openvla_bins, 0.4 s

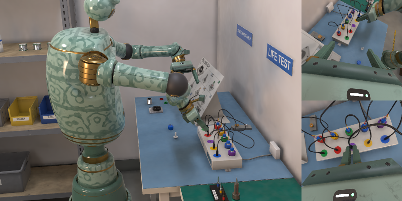R 251 125 1836, 66 69 29, 5 35 -94, 8. L 188 -91 2054, 27 84 -46, -95 15 -29, 100. Base. Camera 898, -4 -93 -35

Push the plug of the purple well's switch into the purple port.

139 146 138 128 128 123 0 128 128 128 128 128 128 233 128 128 128
